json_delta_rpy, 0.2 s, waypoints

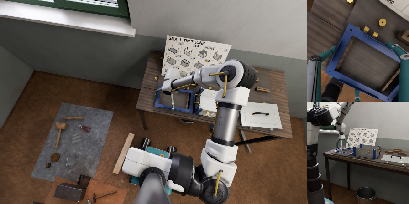R 485 42 32, 0 1 -100, 9 -100 -1, 175, tips 0 -83 202, 92 50 193, -93 51 193. Base. Camera 45 13 1050, 34 11 -93, 29 -96 0

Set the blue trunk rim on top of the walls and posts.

{"arm": {"position": {"x": -2.2, "y": 16.6, "z": 36.1}, "rotation": {"roll": -0.5, "pitch": 0.0, "yaw": 0.0}, "grip": 0.96, "thumb": {"thumb_x": 0.0, "thumb_y": 6.0, "thumb_z": 1.0}, "index": {"index_x": -46.0, "index_y": -9.0, "index_z": 10.0}, "middle": {"middle_x": 43.8, "middle_y": -9.4, "middle_z": 9.2}}, "base": {"forward": 0.1, "left": 0.0, "turn_left": 0.0}}
